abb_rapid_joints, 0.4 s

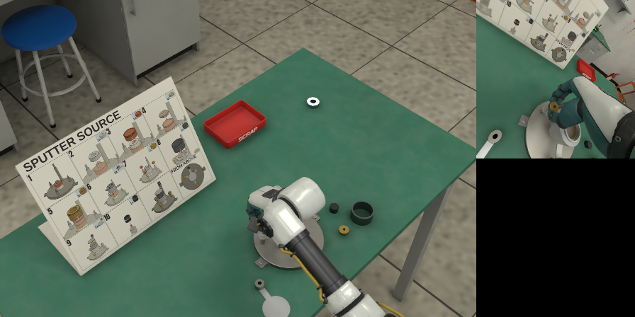R joints 26 20 86 14 -74 7, 570 -378 86, 0 0 -100, 99 -15 0, 16, tips 15 32 124, 23 61 125, 6 64 125, -10 43 56, -22 42 51. Torso joints 392. Base. Camera 38 185 1166, 49 -45 -74, -68 -73 -1
MoveAbsJ [26.2,19.7,85.6,14.2,-74.3,6.9], vmax, fine, tool0;
g_MoveTo 16.0;
Set_thumb [15.2,31.5,123.7];
Set_index [23.5,61.4,125.3];
Set_middle [6.4,63.5,125.0];
Set_ring [-10.0,42.7,55.6];
Set_little [-21.7,41.5,51.0];
Set_torso [391.8];
Set_base [0.0,0.0,0.0];

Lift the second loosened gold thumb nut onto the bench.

MoveAbsJ [29.1,10.7,79.3,-3.6,-73.2,21.7], vmax, fine, tool0;
g_MoveTo 1.1;
Set_thumb [16.3,47.3,118.8];
Set_index [22.1,53.5,122.9];
Set_middle [6.1,55.5,121.9];
Set_ring [-10.2,43.0,55.3];
Set_little [-21.0,40.6,51.8];
Set_base [-0.1,0.2,0.0];
